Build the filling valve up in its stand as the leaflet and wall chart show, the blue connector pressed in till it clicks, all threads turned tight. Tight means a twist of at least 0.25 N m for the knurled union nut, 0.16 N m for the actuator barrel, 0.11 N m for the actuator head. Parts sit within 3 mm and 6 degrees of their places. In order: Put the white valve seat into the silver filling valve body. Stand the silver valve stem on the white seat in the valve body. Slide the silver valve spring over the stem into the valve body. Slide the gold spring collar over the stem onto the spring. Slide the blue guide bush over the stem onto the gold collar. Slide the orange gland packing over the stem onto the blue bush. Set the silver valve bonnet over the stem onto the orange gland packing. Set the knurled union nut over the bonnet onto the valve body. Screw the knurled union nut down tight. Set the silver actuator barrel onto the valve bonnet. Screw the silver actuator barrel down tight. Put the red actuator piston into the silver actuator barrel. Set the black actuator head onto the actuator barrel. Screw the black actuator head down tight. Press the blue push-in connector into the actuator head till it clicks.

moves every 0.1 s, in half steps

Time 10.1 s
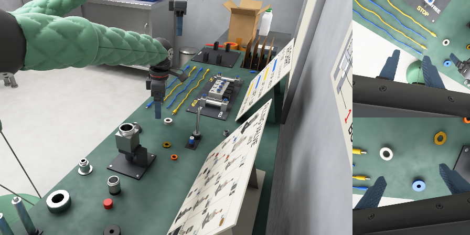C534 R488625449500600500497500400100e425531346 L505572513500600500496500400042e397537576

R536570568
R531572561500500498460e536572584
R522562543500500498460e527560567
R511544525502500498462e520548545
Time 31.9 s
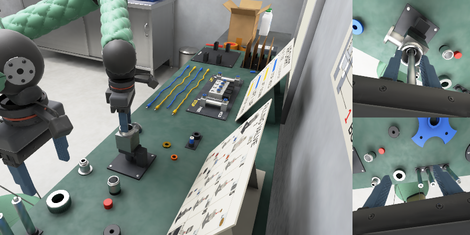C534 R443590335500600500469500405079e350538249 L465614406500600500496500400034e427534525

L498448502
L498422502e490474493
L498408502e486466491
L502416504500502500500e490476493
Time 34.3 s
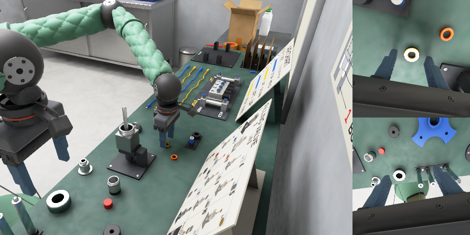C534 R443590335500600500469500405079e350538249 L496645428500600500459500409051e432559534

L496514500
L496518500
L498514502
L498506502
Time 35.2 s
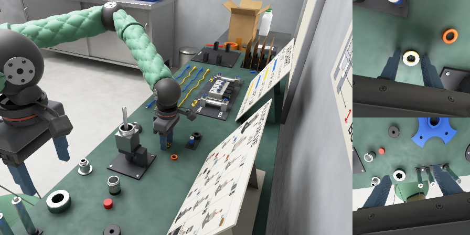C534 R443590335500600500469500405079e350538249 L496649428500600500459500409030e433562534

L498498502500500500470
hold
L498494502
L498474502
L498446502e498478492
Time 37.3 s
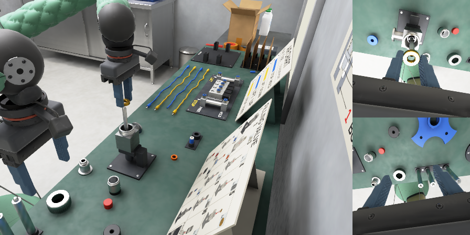C534 R443590335500600500469500405079e350538249 L466593406500600500459500409030e424529526

hold
R496496502
L498498500
L498508500
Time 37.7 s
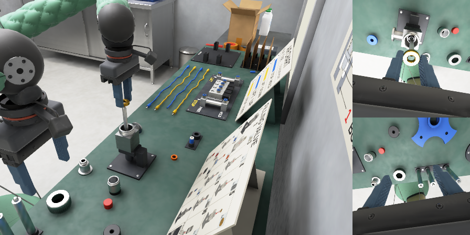C534 R443590335500600500469500405079e350538249 L466593406500600500459500409030e424529526

L496520502
L496528502
L498534502
L498544502e516524491
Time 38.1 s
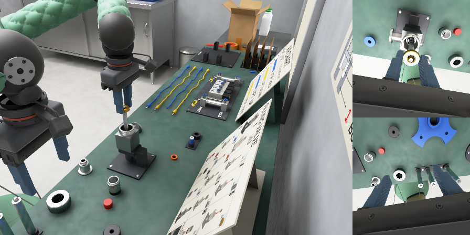C534 R443590335500600500469500405079e350538249 L465599406500600500458500409030e425532526

L498552502e516526491
L498550502e516530491
L498550502e516532491
L498538502
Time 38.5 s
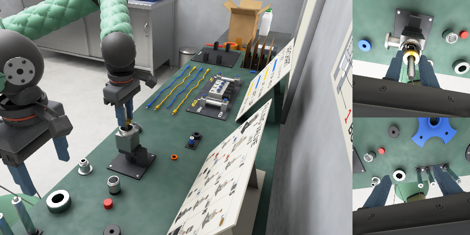C534 R443590335500600500469500405079e350538249 L465610406500600500459500409030e427536526

L498522502
hold
hold
hold
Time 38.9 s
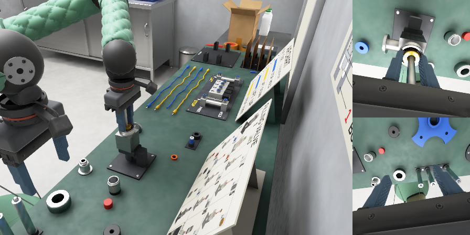C534 R443590335500600500469500405079e350538249 L465614406500600500459500409030e428538526

L498498502500500500514
hold
hold
hold
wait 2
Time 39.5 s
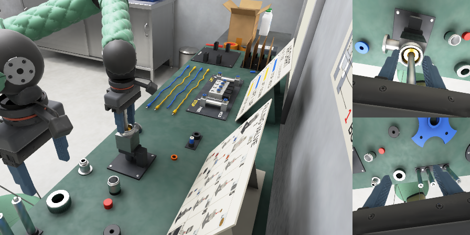C534 R443590335500600500469500405079e350538249 L465614406500600500459500409044e428538526

L498484502
L498462502
L498434502
L498412502e490468493
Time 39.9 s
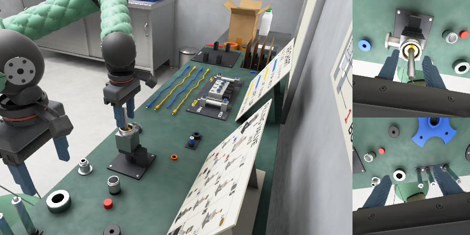C534 R443590335500600500469500405079e350538249 L466607406500600500459500409044e427536526

L498402504e486462493
L496398508e486466495
L497414522e486478507
L500438540e485488523
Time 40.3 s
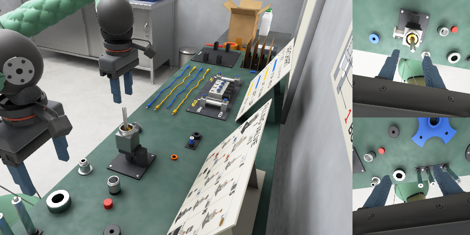C534 R443590335500600500469500405079e350538249 L465587408500600500459500409044e422527528

L499478556500500500519e488506537
L497518566e492522546
L498552570e497536552
L497572566e501544552
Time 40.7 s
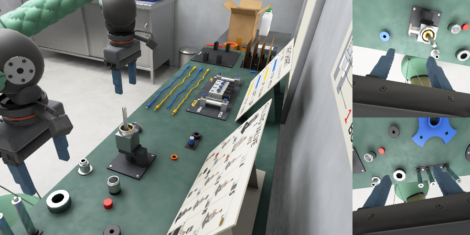C534 R443590335500600500469500405079e350538249 L465589421500600500458500409063e419529539

L497586562e502550548
L497588556e504550540
L497590556e502552540
L497592554e502554540
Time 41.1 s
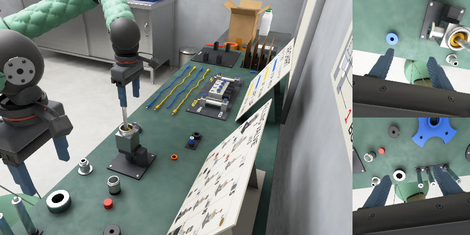C534 R443590335500600500469500405079e350538249 L465608433500600500458500409063e418538550

L499590554e502554536
L499592552e502552532
L496592548e502552530
L496590544e503552524
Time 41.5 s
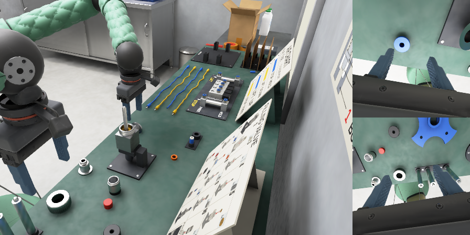C534 R443590335500600500469500405079e350538249 L465626443500600500459500409063e417548558

L498578536e505546516
L497560524e506538508
L499536512e508524500
hold
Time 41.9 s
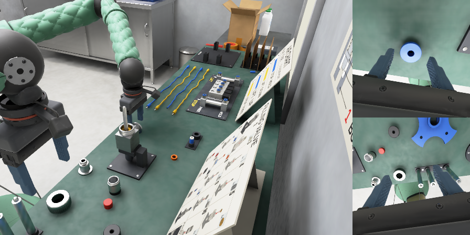C534 R443590335500600500469500405079e350538249 L465642449499600500459500409063e417555561

hold
L498496502
hold
L498504502
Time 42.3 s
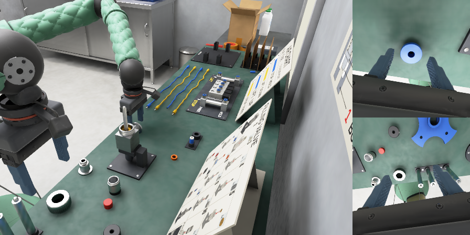C534 R443590335500600500469500405079e350538249 L465643449500600500459500409063e417555562

L498512502
L498518502
L498518502
L498512502
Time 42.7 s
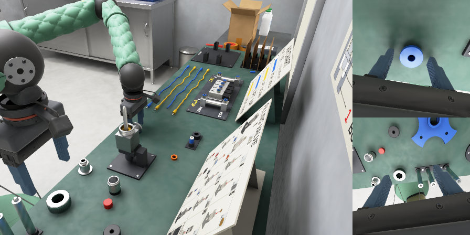C534 R443590335500600500469500405079e350538249 L465647449500600500459500409063e417557561

L498504502
hold
L498498500500500500460
L498498500500500500460
L498498502500500500460
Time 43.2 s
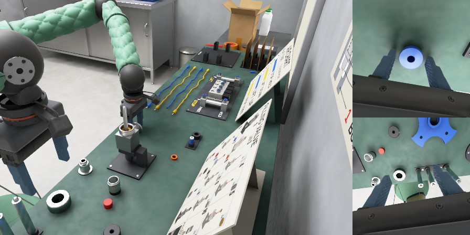C534 R443590335500600500469500405079e350538249 L465647449500600500459500409044e418558561

L498498502498500500460
L500492502498500500490
L500472502500500500490
L498444500500500498490e498478494
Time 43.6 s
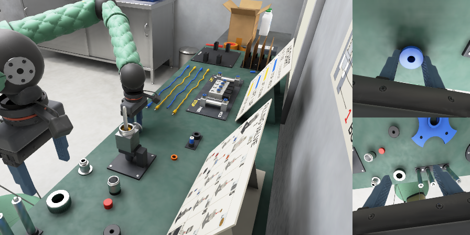C534 R443590335500600500469500405079e350538249 L465645449499600500459500409041e417557562

L498414496e492462494
L498394492500500500500e492458492
L499384484e497456480
L499388474e503456472
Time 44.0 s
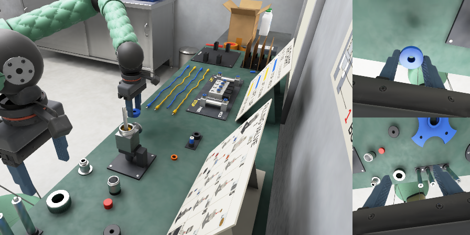C534 R443590335500600500469500405079e350538249 L465625447500600500459500409041e414547561

L498392462e508456462
L497398448e513456449
L499408436e521460437
L500414424e524462427
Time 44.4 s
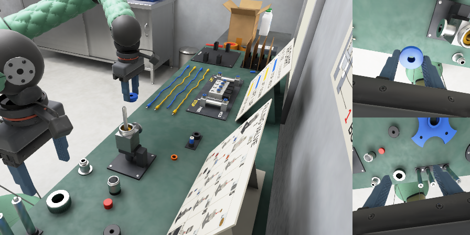C534 R443590335500600500469500405079e350538249 L465603436500600500459500409041e416537552

L500424416e528466418
L498432412e528468412
L497448410e529476410
L498468414e530488412
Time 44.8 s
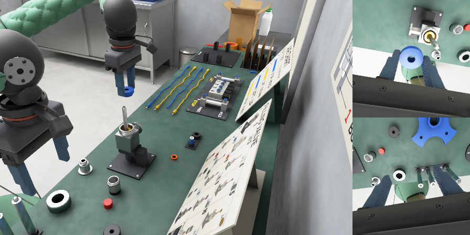C534 R443590335500600500469500405079e350538249 L465589417500600500459500409041e420528535

L499496434e527502431
L498512456
L499512482
hold
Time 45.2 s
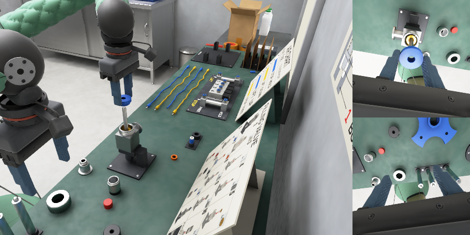C534 R443590335500600500469500405079e350538249 L466591406500600500459500409041e423528526

hold
hold
L496508500
L496518500
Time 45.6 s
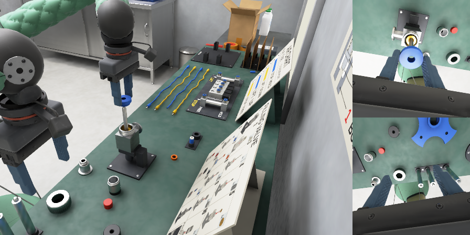C534 R443590335500600500469500405079e350538249 L465591406500600500459500409041e424528526

L496528502
L498532504
L498544504e516524491
L498552502e516526493
